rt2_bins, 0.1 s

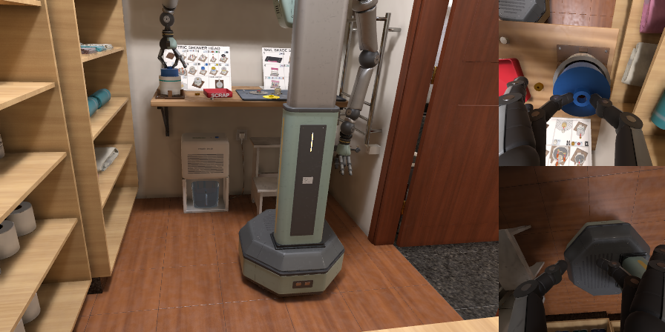R 145 -284 534, -1 7 -100, -100 0 1, 44, tips 0 -31 145, 23 102 129, 0 30 147, -23 102 129. L 470 635 1032, 0 0 -100, -1 100 0, 23, tips 0 21 145, 23 -85 142, 0 -19 146, -23 -85 142. Base. Camera -1516 474 1220, 92 -14 -37, -14 -99 4

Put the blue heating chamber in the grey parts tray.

0 128 128 128 128 128 128 166 128 128 128 128 128 128 128 128 128 128 128 128 127 126 138 128 128 128 239 128 128 128 128 128 128 128 128 128 128 128 128 128 128 128
